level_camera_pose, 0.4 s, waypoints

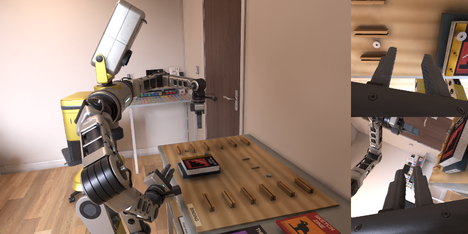R -47 457 884, 33 -19 92, 57 82 -4, 13. L 103 411 1274, 0 100 0, -2 0 -100, 38. Base. Camera 604, -1 27 96, 100 5 0
R488614471533481592557582496013 L526603568500600500498500400038 B500500500

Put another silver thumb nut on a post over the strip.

L526603569500600500498500400038 B500500599
